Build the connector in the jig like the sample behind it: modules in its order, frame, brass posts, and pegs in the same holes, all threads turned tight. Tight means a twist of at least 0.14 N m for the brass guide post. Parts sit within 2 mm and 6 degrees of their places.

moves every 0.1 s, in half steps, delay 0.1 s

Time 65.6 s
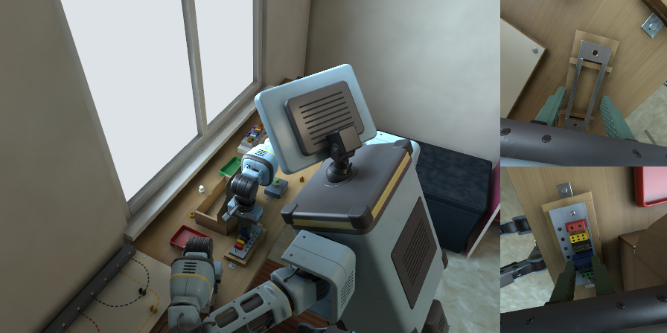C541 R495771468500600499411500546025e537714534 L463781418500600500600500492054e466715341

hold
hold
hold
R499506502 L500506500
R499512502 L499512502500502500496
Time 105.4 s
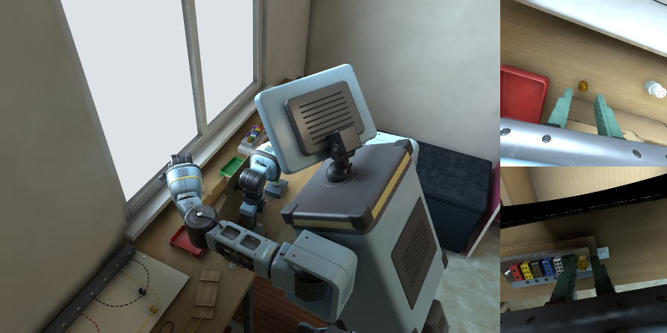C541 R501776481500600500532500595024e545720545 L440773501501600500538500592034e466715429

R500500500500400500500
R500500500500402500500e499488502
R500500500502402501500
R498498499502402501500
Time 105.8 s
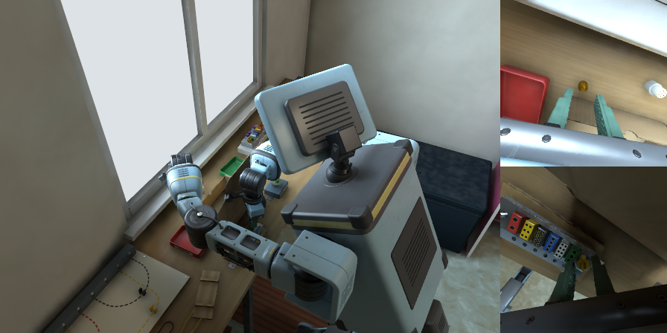C541 R501776481499600500460500592024e545719545 L440773501501600500539500592034e466716429

R500500500501400498500
R500500500501400498500e496484498
R500500500500408500500
R500498500500442500500
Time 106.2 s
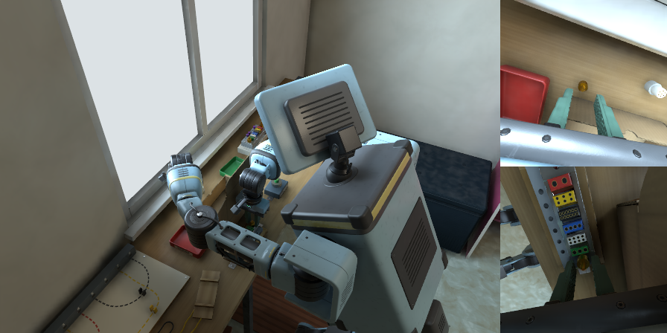C541 R501776481500600500409500541024e545717545 L440773501501600500539500592034e466716429

hold
hold
R498500499500500500475
hold
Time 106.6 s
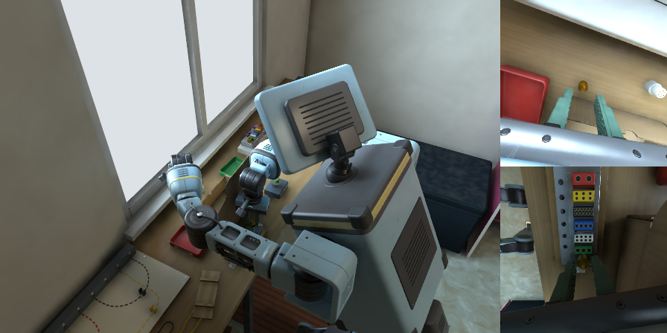C541 R501776481500600499403500525024e545716545 L440773501500600500539500592034e466716429

R500500500
hold
R500500500500508500500
R500500500500542500500
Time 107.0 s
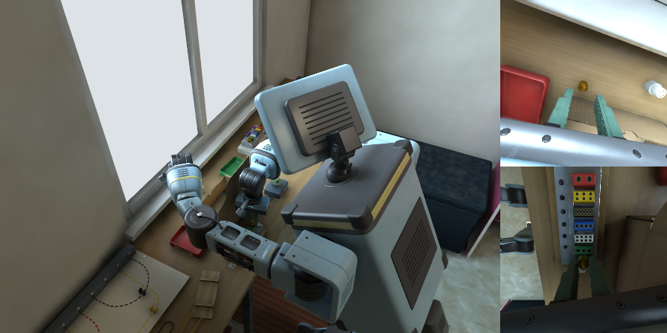C541 R501776481500600499403500525017e545716545 L440773501500600500539500592034e466716429

R500500500499580502500
R500500500499598502500
R499500502500600500500e500504500
R499500502500600500500
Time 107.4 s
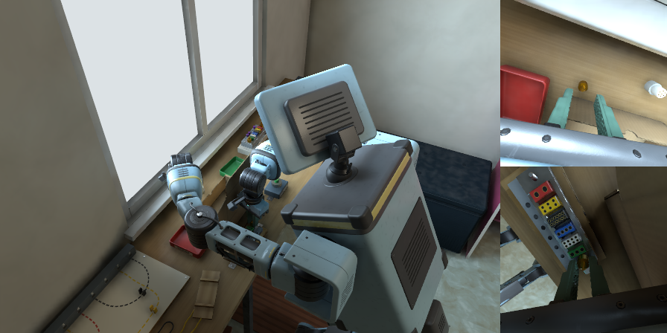C541 R501776481499600499433500574017e545718545 L440773501501600500539500592034e466716429

R499500502500602500500
R499500502500602500500
R499500502502600501500e499506497
R499500502502600501500
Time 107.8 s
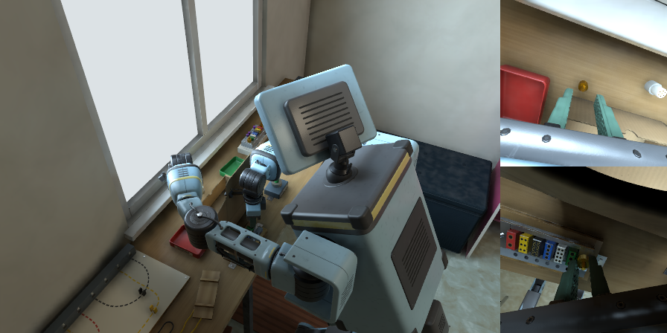C541 R501776481500600500502500600017e545720545 L440773501500600500539500592034e466716429

R499500502500602500500
R498500504500602500500e502506501
R498502504502600501500
R501502503502600501500
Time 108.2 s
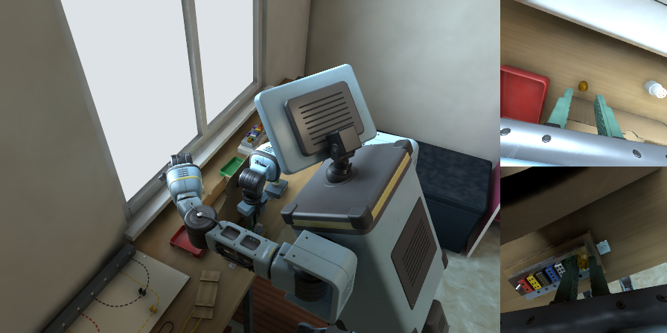C541 R501776481500600500570500572016e545721544 L440773501500600500538500592034e466716429

R501502503500602500500
R501502503500602500500e504510502
R501502503500594500500
R501502503502558501500
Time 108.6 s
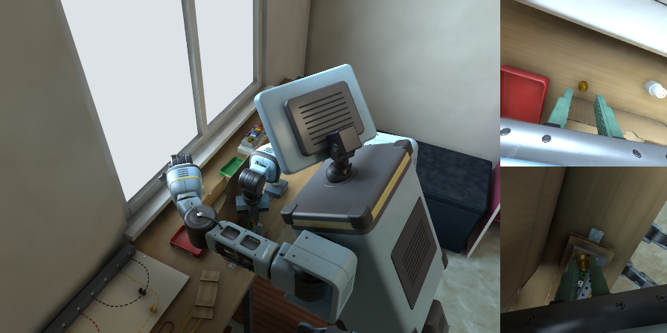C541 R501776481501600500600499505016e545724544 L440773501501600500539500592034e466716429

R501502503502520501500
hold
R501502503500500500500
R501502503500500500510
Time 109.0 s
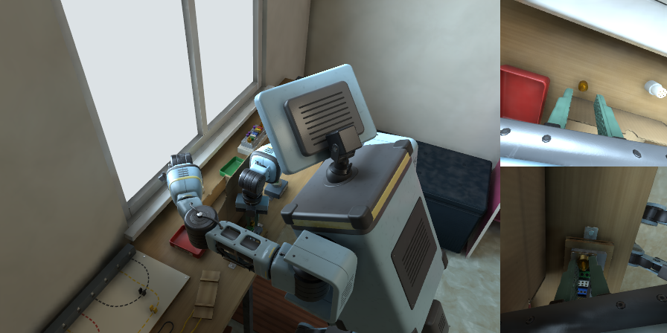C541 R501776481500600500599500487016e546725544 L440773501501600500539500592034e466716429

R501502503500494500508
R500500500500482500500
R501500498500450500500
R500500500500418500500
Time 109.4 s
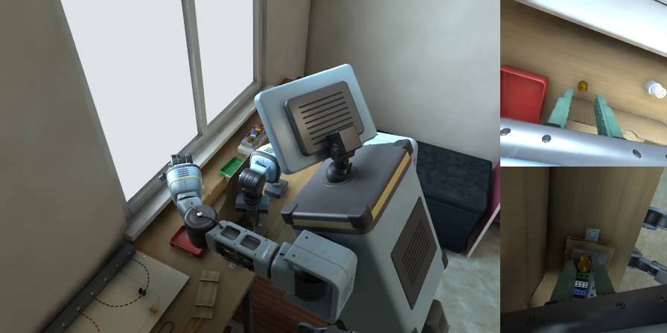C541 R501776481500600500600500497024e546725544 L440773501501600500539500592034e466716429

R500500500500404500500e498480504
R500500500500402500500
R500500500502400501500
R500500500500400500500
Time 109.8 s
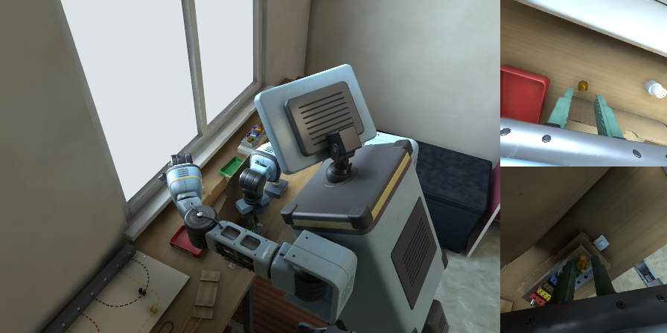C541 R501776481500600500577500563024e545722545 L440773501501600500539500592034e466716429

R498498499501402498500
R500500500501402498500e499488502
R500500500500400500500
R500500500500400500500
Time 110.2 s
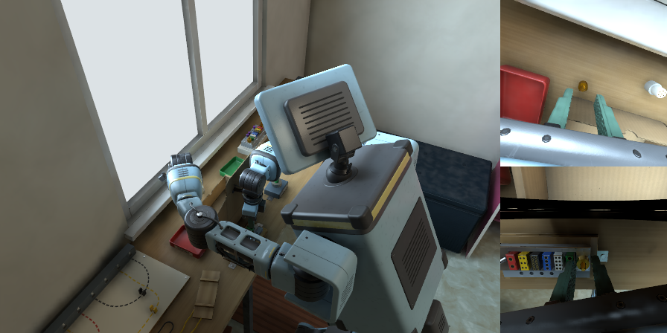C541 R501776481500600500514500599024e545720545 L440773501501600500539500592034e466716429

R500500500500402500500e499484502
R500500500500402500500
R500500500500400500500
R500500500502400501500
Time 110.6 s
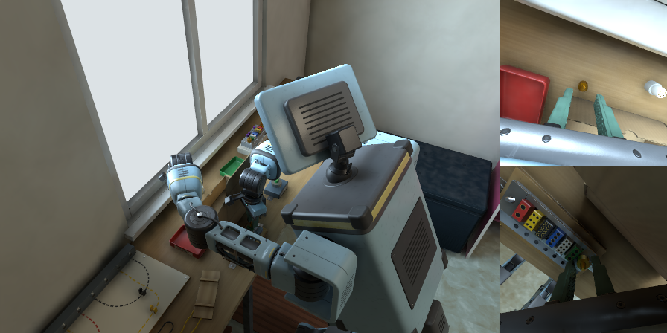C541 R501776481499600499444500583024e545717545 L440773501501600500539500592034e466716429

R500500500502402501500
R500500500501408498500
R498500499501442498500
R498500499500480500500
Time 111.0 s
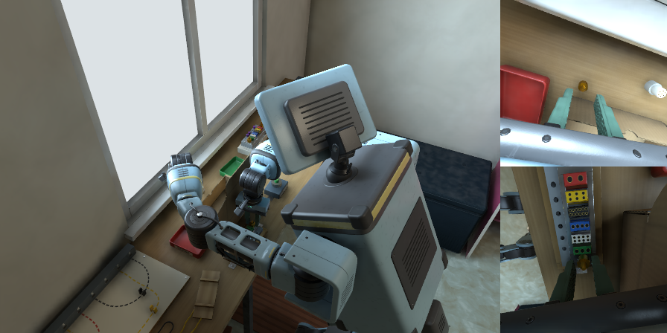C541 R501776481500600500404500528024e545717545 L440773501500600500539500592034e466716429

R500500500
R502500501500500500475
R500500500
hold
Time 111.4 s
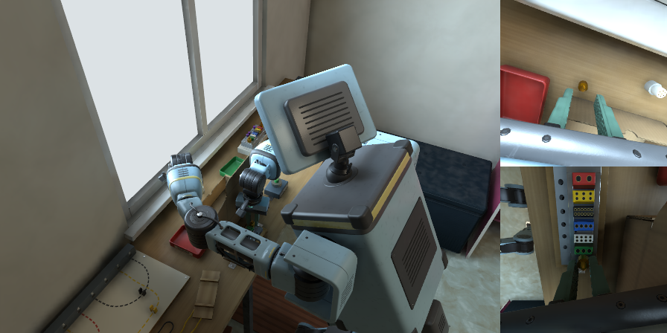C541 R501776481500600500403500524017e545717545 L440773501501600500539500592034e466716429

hold
R500500500500508500500e498490499
R500500500500542500500
R500500500499578502500
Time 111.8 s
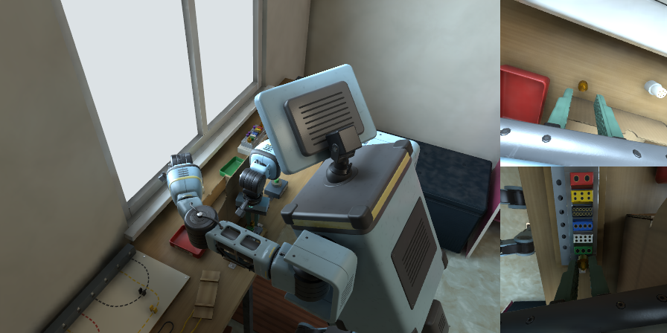C541 R501776481500600500405500530016e545716545 L440773501500600500539500592034e466716429

R500500500499596502500
R497500501500600500500
R497500501500600500500e497502496
R497500501499600502500
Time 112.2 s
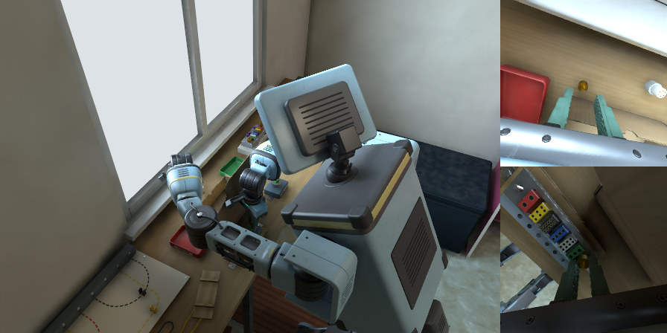C541 R501776481500600500447500585016e545718545 L440773501500600500539500592034e466716429

R497500501499600502500
R499500502499602502500
R499500502500602500500
R498500504500600500500e502506501
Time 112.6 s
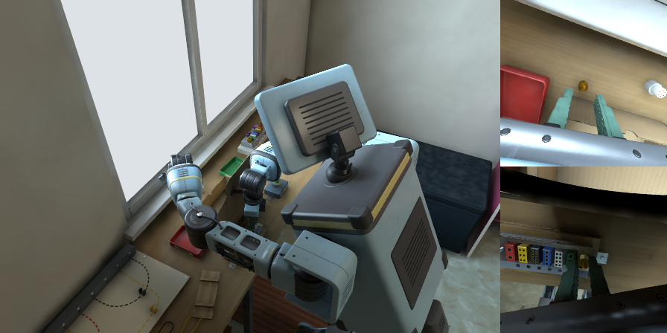C541 R501776480500600500520500598016e545720545 L440773501501600500539500592034e466716429

R498500504499600502500
R498500504502600501500
R498500504502600501500e499508497
R498500504500594500500
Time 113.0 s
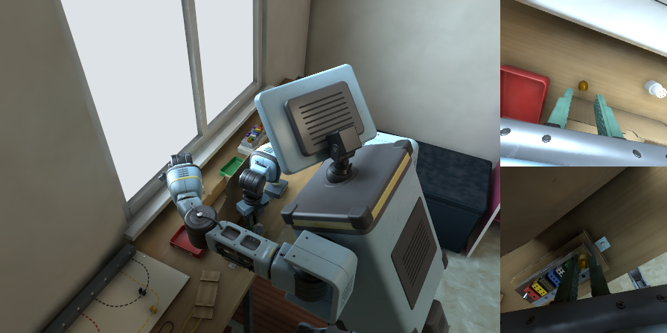C541 R501776480500600500581500559016e545722544 L440773501500600500538500592034e466716429

R500500504500560500500
hold
R500500504502504501500
R500500504502500501500
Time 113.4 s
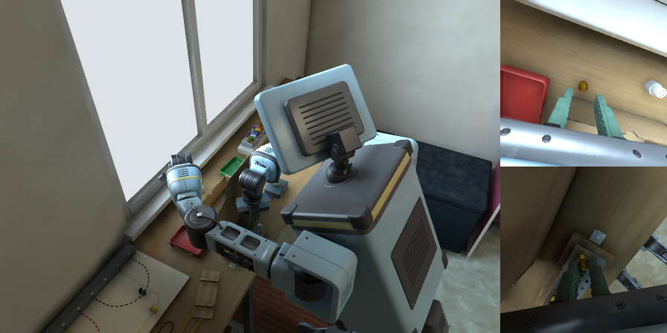C541 R501776480500600500596500526016e545724544 L440773501501600500539500592034e466716429

hold
R500500504502498501510 L499502502
R500500504502492501508 L502512501
R501500503500482500500 L504524500
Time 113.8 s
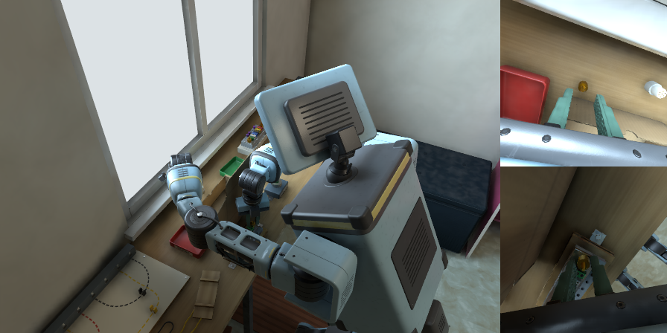C541 R501776481500600500596500527025e545724544 L440773502500600500538500592034e466716429

R500500500500450500500 L504528497e499508497
R498500499500418500500 L504526497
R500500500500404500500e497484501 L504526497
R500500500500402500500 L501528498500500500494
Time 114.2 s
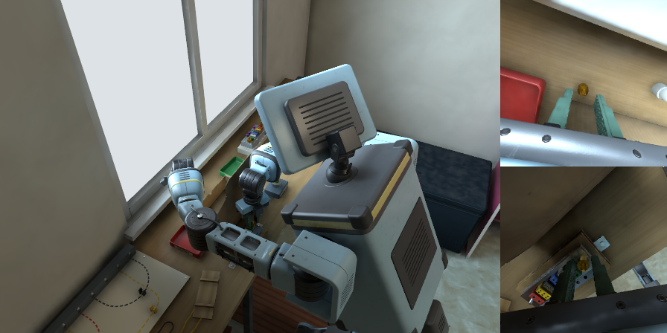C541 R501776481500600500576500565024e546723544 L441779501500600500539500592034e466718428

R500498500502402501500 L500526500
R500500500501400498500 L500524500
R500500500501400498500e496484498 L500516500
R498500499500402500500 L500508500500500500472
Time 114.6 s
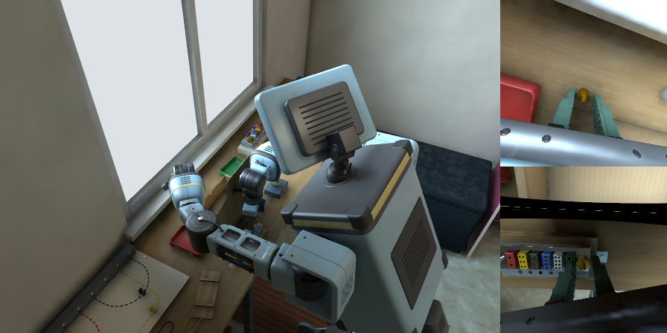C541 R501776481500600500512500599024e545720545 L441785501501600500538500592028e466721429

R501500498500402500500
R503502499500400500500
R500500500500400500500
R499498502500402500500e498486499
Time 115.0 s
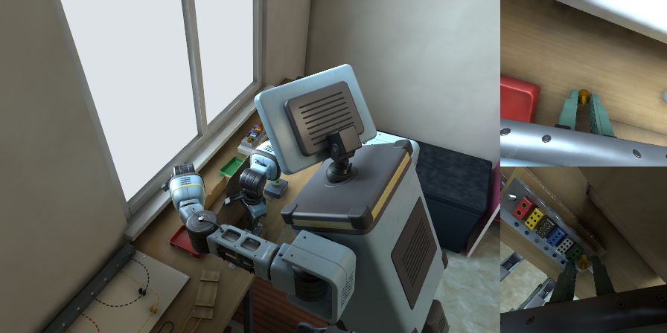C541 R501776481499600500441500581024e545718545 L441785501500600500538500592018e466721429

R500500500501402498500
R500500500502402501500
R500500500500400500500
R500498500500408500500
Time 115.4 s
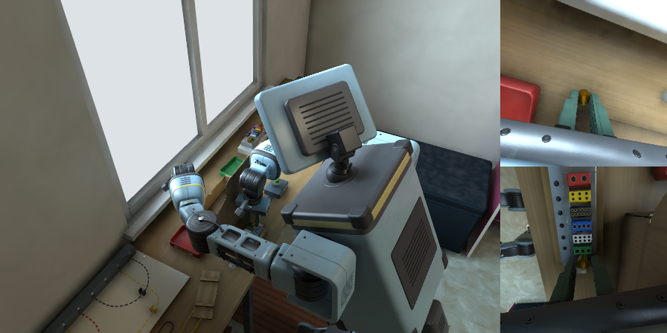C541 R501776481499600500402500521024e545716545 L441785501500600500538500592018e466721429

R498500499500442500500
hold
hold
R500500500500500500475
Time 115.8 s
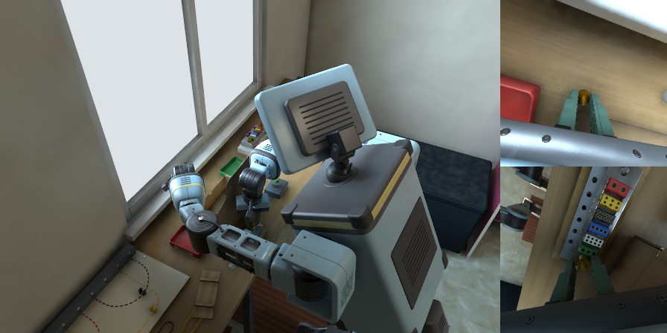C541 R501776481500600499401500485024e545716545 L441785501500600500538500592018e466721429

hold
hold
hold
R500500500500504500500e498492499
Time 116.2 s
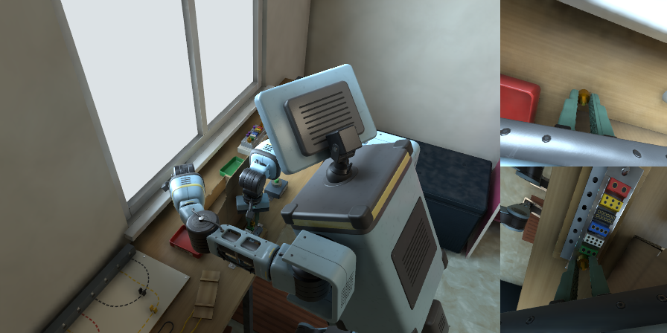C541 R501776481500600499401500485017e545716545 L441785501500600500538500592018e466721429

R500500500500526500500
R500500500500548500500
R500500500500558500500
R500500500500556500500
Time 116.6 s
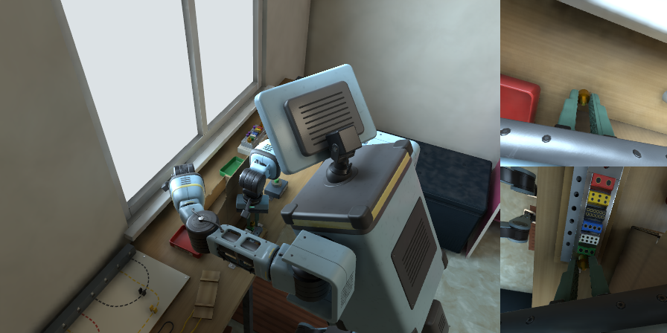C541 R501776481500600499400500509017e545716545 L441785501500600500538500592018e466721429

R500500500500536500500
hold
hold
hold
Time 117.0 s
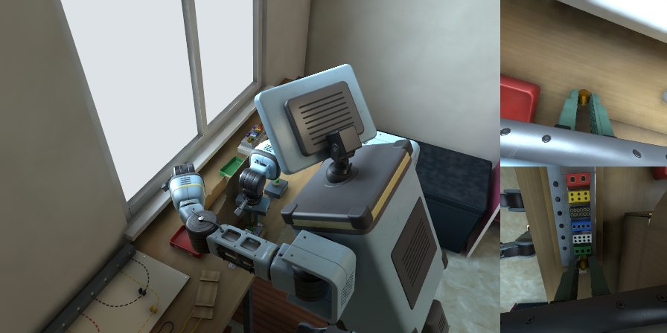C541 R501776481500600500405500530017e545717545 L441785501500600500538500592018e466721429

R499500502500546500500e500498500
R499500502500586500500
R499500502500564500500
hold
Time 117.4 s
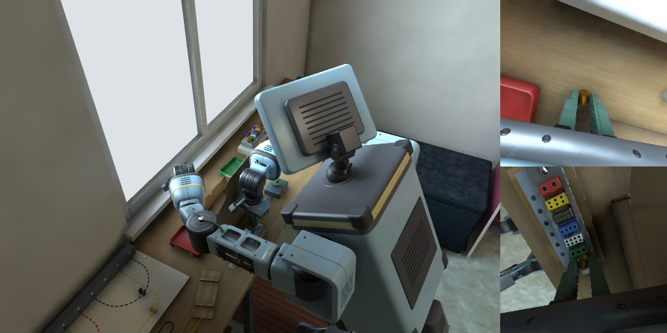C541 R501776481500600500423500563017e545717545 L441785501500600500538500592018e466721429

R499500502500504500500
hold
hold
R499500502500532500500
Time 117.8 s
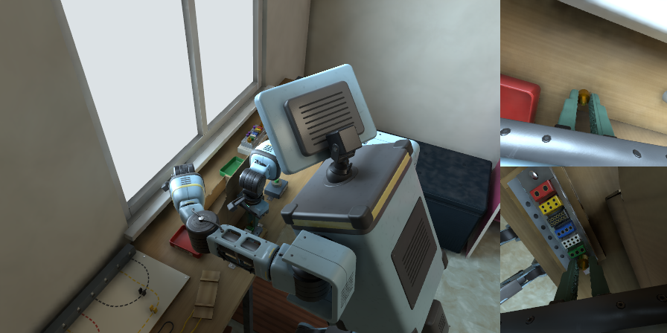C541 R501776481500600500425500567017e545717545 L441785501500600500538500592018e466721429

R499500502499560502500
R499500502499546502500
R499500502500518500500
hold
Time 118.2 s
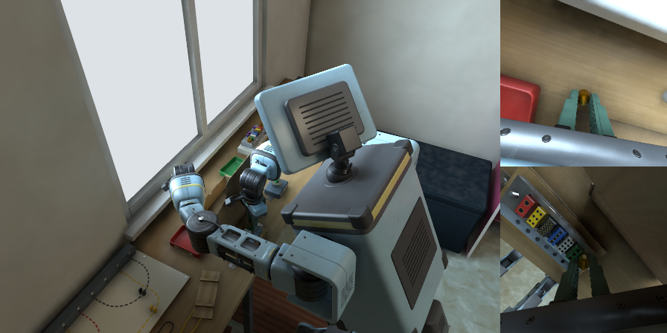C541 R501776481499600500447500585017e545718545 L441785501500600500538500592018e466721429

hold
R499500502500540500500e498496499
R499500502500572500500
R497500501502556501500
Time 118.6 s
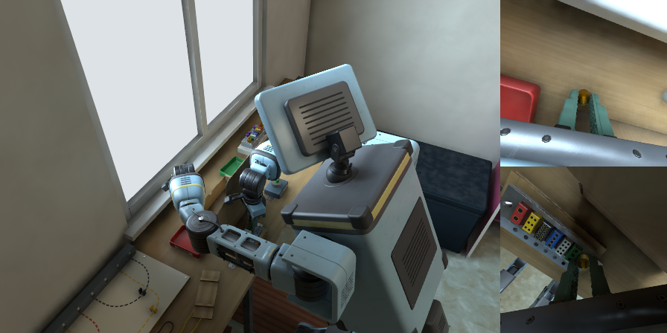C541 R501776481500600500464500593018e545718545 L441785501500600500538500592018e466721429

hold
hold
R499500502
R499500502499502502510
R499500502500502500508
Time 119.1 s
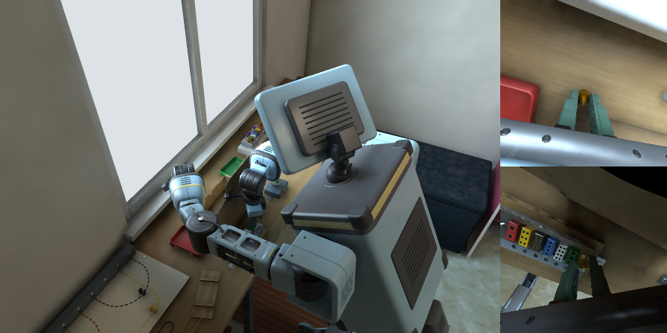C541 R501776481500600500480500598017e545719545 L441785501500600500538500592018e466721429

R499500502500500500500
hold
hold
hold
R500500500500500500474
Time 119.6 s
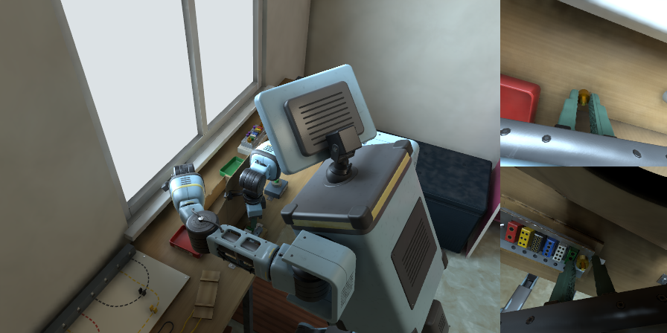C541 R501776481499600500480500598025e545719545 L441785501501600500538500592018e466721429

hold
hold
hold
R499500502500524500500
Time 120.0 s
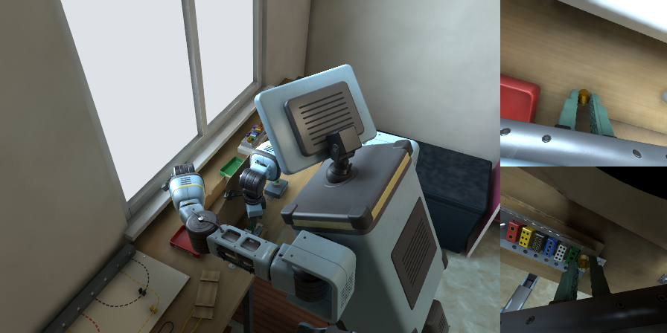C541 R501776481499600500480500598017e545719545 L441785501501600500538500592018e466721429

R499500502500568500500
R501500503500576500500e500502500
R504500502501542498500
hold
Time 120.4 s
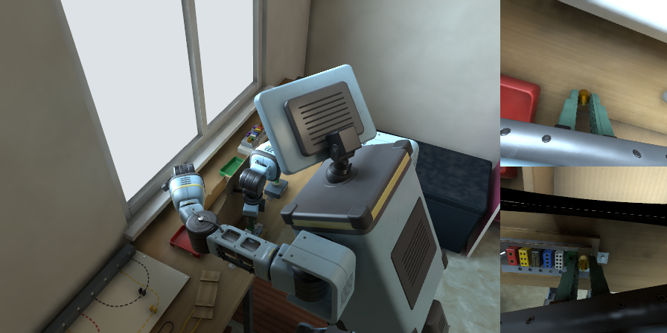C541 R501776481499600500519500598017e545720545 L441785501501600500539500592018e466721429

hold
R501500503502520501500
R501500503502534501500
R501500503500526500500
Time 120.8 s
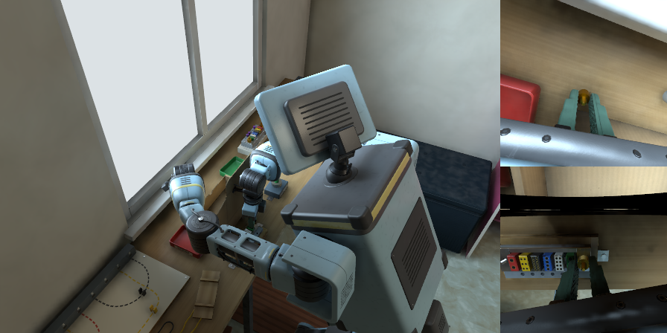C541 R501776481499600500529500596017e545720545 L441785501501600500538500592018e466721429

hold
R501500503501504498500
hold
hold
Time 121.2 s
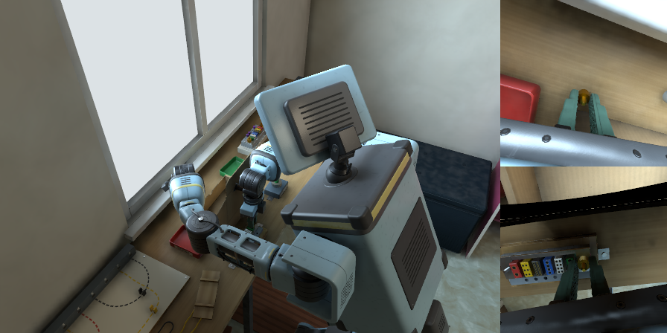C541 R501776481499600500536500593017e545720545 L441785501501600500539500592018e466721429

R501500503500500500510
R501500503500500500508
hold
hold
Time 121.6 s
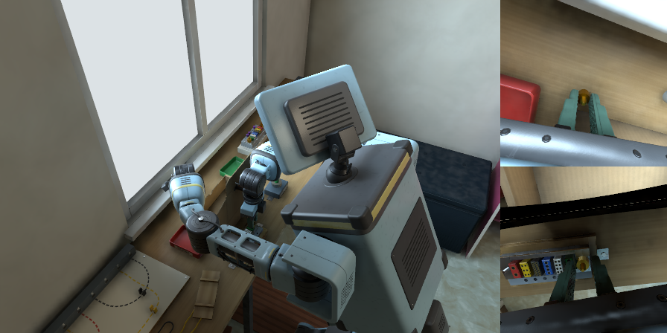C541 R501776481499600500536500593025e545720545 L441785501500600500538500592018e466721429

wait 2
R502476501500502500500 L500474500
R509454509500504500500 L500444500
R534462535500508500500 L499414502
R559486564500512500500 L499400497e492444494
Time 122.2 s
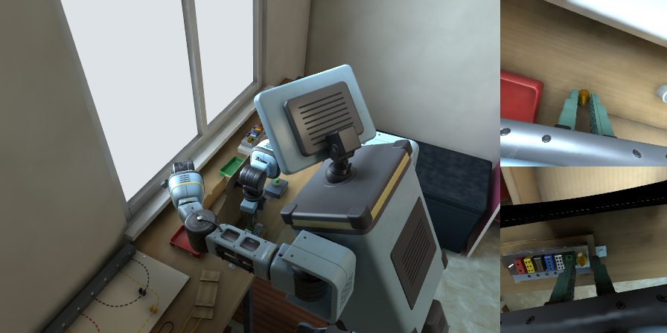C541 R502771482499600500538500593025e546718546 L441779501500600500538500592018e465719428

R572496579500514500500 L497396485e487440477
R573498580501516498500 L493404465
R574500579501516498500e596492563 L487428437
R573502580500516500500 L484452418
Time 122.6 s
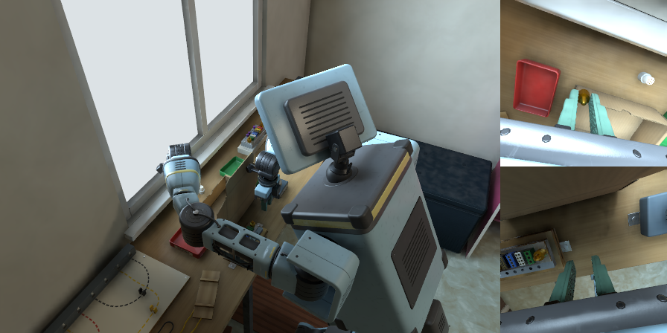C541 R516769497499600500547500588025e562717560 L441758497500600500538500592018e462707423

R573500580500516500500 L485476420
R575500581501516498500 L489492438
R574502583501514498500 L493502465
R574502583501514498500
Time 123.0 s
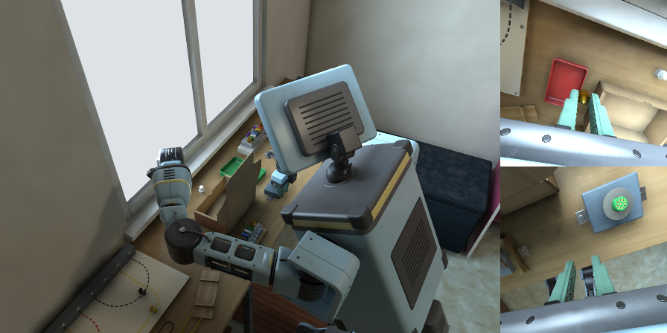C541 R532769515499600501558500582025e586716570 L437751481500600500538500592018e456705407

R575500581501516498500e627486511
R573500580500516500500e626480500
R573500580500516500500
R575500581501516498500 L500500500
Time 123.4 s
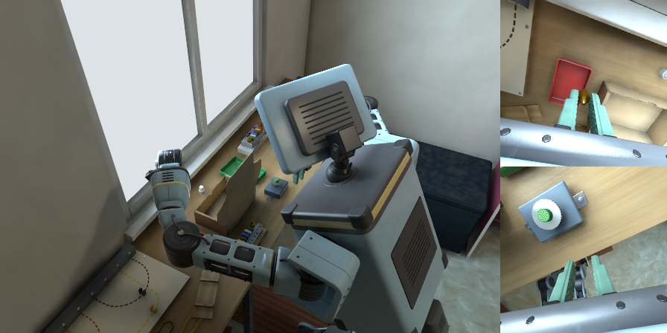C541 R548769532499600501567500575025e614713573 L437752480501600500539500592018e456705406

R574498583501516498500
R575500581500516500500
R573500580500514500500
R573500580501514498500
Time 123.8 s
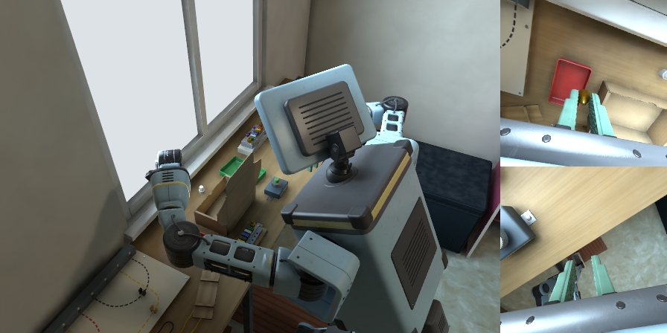C541 R564769550499600500575500566025e640711566 L437752480501600500538500592018e456705406

R573500580501516498500
R575500581500516500500
R575500581500516500500e557492459
R575500581500516500500e542498466
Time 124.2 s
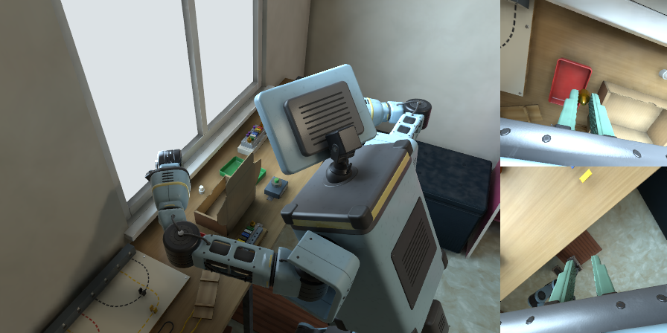C541 R580769568500600500582500557025e657708557 L437752480501600500538500592018e456705406

R573500580501516498500e539498468
R573500580501516498500
R573500580501516498500
R573498580502516501500
